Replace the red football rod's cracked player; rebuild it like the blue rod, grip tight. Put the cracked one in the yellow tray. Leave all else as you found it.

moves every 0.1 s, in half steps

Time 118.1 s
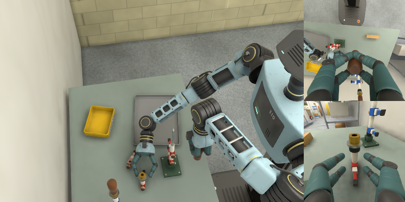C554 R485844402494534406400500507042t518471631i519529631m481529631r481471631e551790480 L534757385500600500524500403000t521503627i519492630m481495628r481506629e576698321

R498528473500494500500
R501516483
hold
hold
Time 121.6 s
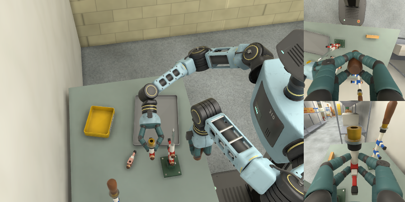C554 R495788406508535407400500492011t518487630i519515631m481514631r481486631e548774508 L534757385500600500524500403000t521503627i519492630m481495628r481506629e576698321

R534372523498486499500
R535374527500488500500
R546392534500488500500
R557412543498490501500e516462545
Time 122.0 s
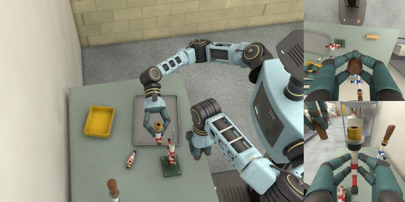C554 R502769411514535407401500485011t518487630i519515631m481514631r481486631e548767513 L534757385500600500524500403000t521503627i519492630m481495628r481506629e576698321

R570446550498492501500
R573474555
R562496546
R545506532
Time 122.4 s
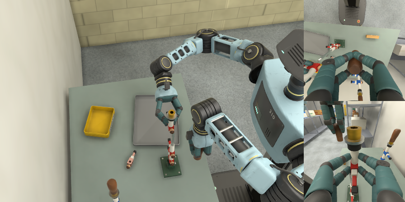C554 R513765420515535407401500484011t518487630i519515631m481514631r481486631e555762524 L534757385500600500524500403000t521503627i519492630m481495628r481506629e576698321

R524506516
R510504505
hold
hold
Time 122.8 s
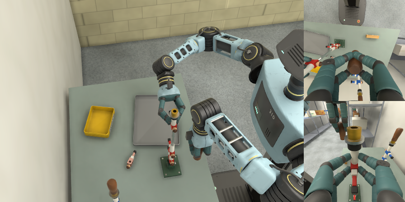C554 R514766421516534407401500483011t518487630i519515631m481514631r481486631e558762526 L534757385500600500524500403000t521503627i519492630m481495628r481506629e576698321

hold
hold
R504500499
R503502497
R503506497
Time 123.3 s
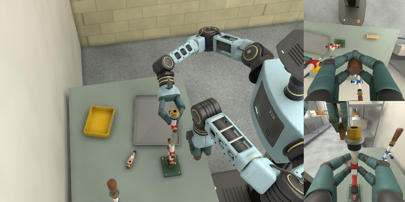C554 R515766421516534407401500483011t518487630i519515631m481514631r481486631e558762526 L534757385500600500524500403000t521503627i519492630m481495628r481506629e576698321

R503510497
R504512499
R504514499
hold
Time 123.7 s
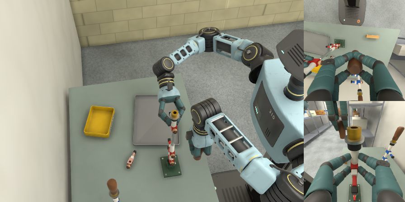C554 R515768421516534407401500483011t518487630i519515631m481514631r481486631e558762526 L534757385500600500524500403000t521503627i519492630m481495628r481506629e576698321

hold
hold
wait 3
R503500497
hold
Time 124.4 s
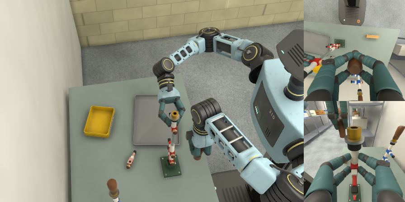C554 R515769421516534407401500483011t518487630i519515631m481514631r481486631e558763526 L534757385500600500524500403000t521503627i519492630m481495628r481506629e576698321

hold
hold
R502512499
R502526499
R502538499t500513494m500475487
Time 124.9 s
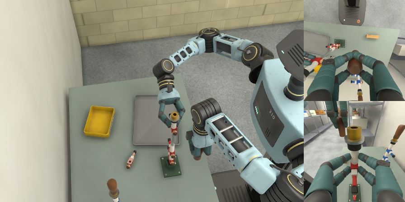C554 R515771421516534407401500483011t518487630i519515631m481514631r481486631e559763526 L534757385500600500524500403000t521503627i519492630m481495628r481506629e576698321

R504542499
R504544499
R502542499
R502544499
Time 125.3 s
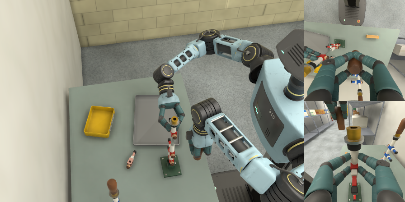C554 R515778421516534407401500483011t518487630i519514631m481514631r481486631e560766526 L534757385500600500524500403000t521503627i519492630m481495628r481506629e576698321

R502544499
R504544499
R502544499
R502544499
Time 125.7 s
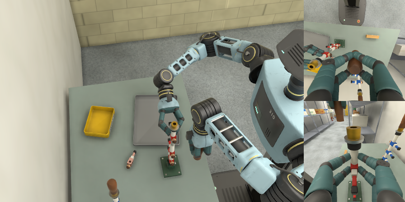C554 R515786421516534407401500483011t518486630i519514630m481514631r481486631e561769525 L534757385500600500524500403000t521503627i519492630m481495628r481506629e576698321

R502544499e500512494
R504544499e500510494
R504544499
R504542499
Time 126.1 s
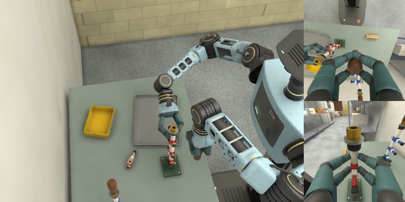C554 R515794421516534407402500483011t518486630i519514630m481514631r481486631e562771524 L534757385500600500524500403000t521503627i519492630m481495628r481506629e576698321

R502540499
R501526498
hold
hold
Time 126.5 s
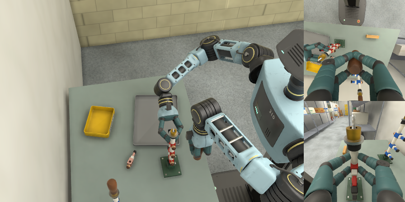C554 R515799421516534407402500483011t518486630i519514630m481514631r481486631e562773523 L534757385500600500524500403000t521503627i519492630m481495628r481506629e576698321

R504500499
hold
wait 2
Rt500507497i500488495m500487494r500513495
Rt500499500i500499500m500499500r500499500
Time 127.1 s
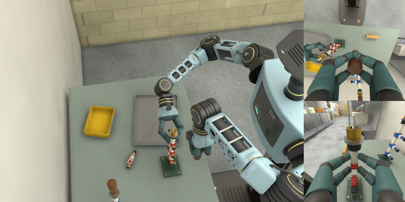C554 R515799421516534407401500483012t518486630i519514630m481514631r481485631e562773523 L534757385500600500524500403000t521503627i519492630m481495628r481506629e576698321

Rt500498500i500502500m500502500r500498500
R502500501t500496500i500504500m500504500r500496500
R498498515t500490500i500510500m500511500r500490500
R493496538t500487501i500515500m500515500r500487500
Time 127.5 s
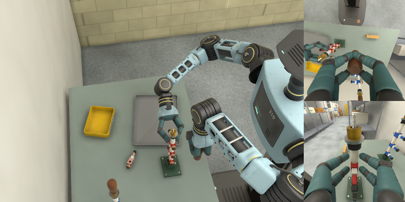C554 R515799422516534407401500483026t518478630i519521631m481521631r481479631e563772523 L534757385500600500524500403000t521503627i519492630m481495628r481506629e576698321

R481494569502502499500t500490501i500511500m500511500r500490500
R470494593506504498500i500506500m500505500
R449494606512512498500i500501500
R432494607518518499500 L502500501
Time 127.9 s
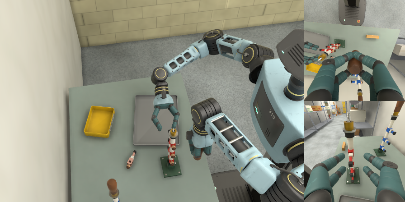C554 R508798438513538408401501487042t518471631i519529631m481529631r481471631e565768528 L534757385500600500524500403000t521503627i519492630m481495628r481506629e576698321

R419496602523522499500 L495500512
R413498598525524499500 L487500525
R410506582527524498500e475480495 L473500548
R411516559529526498500 L462500568
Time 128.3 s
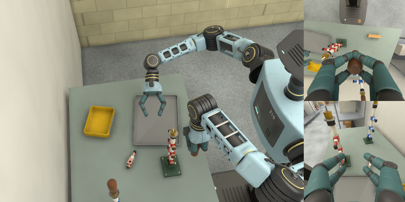C554 R493799453501550414400503500042t518471631i519529631m481529631r481471631e564763529 L531757390500600500524500403000t521503627i519492630m481495628r481506629e574697324

R416528520530528497500 L453500586
R425542479529528499500 L448502596
R437552438527526500500 L445502599
R450560406525524501500 L448502596
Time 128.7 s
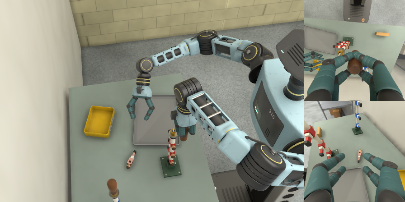C554 R480807450490563423401504516042t518471631i519529631m481529631r481471631e557765524 L522757406501600500524500403000t521503627i519492630m481495628r481506629e565698340

R460562389525522499500 L456504581
R464564381523522499500 L467510562
R464568383521520500500 L481520539
R468574389519518500500 L490526522
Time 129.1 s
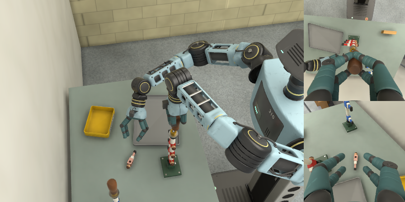C554 R473819432483573434404503528042t518471631i519529631m481529631r481471631e548770512 L516760417500600500524500403000t521503627i519492630m481495628r481506629e560701353

R474588408515514502500 L498522507
R483596430511510503500e473528418
R491590457507506502500
R497572476
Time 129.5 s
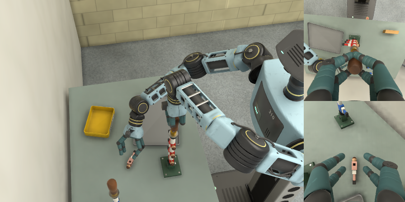C554 R469834422479576439406501533042t518471631i519529631m481529631r481471631e543774498 L515762417500600500524500403000t521503627i519492630m481495628r481506629e559702354

R502544487
hold
hold
hold
hold
